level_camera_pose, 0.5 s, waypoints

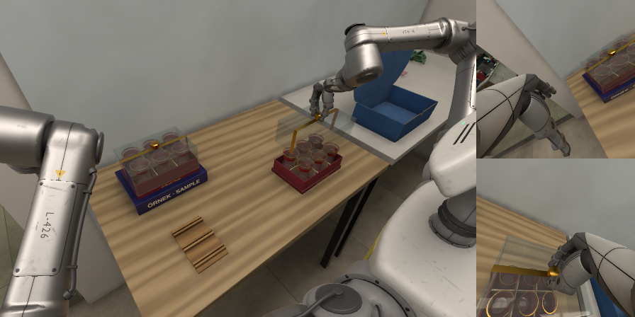R 272 457 754, -1 100 0, -26 -1 96, 20, tips 15 29 134, 26 63 136, 7 67 135, -11 47 60. L -356 425 384, 0 100 0, 66 0 -75, 104, tips 9 10 133, 25 -112 135, 6 -113 135, -11 -113 131. Base. Camera 700, 1 66 75, 100 -2 0
R568614439499600500474499596020t500500500i500500500m500500500r500500500 L411606346500600500566500425104t500500500i500500500m500500500r500500500 B500500500

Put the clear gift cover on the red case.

R568631437500600499475501597005t501520494i498491497m499490496r500499500
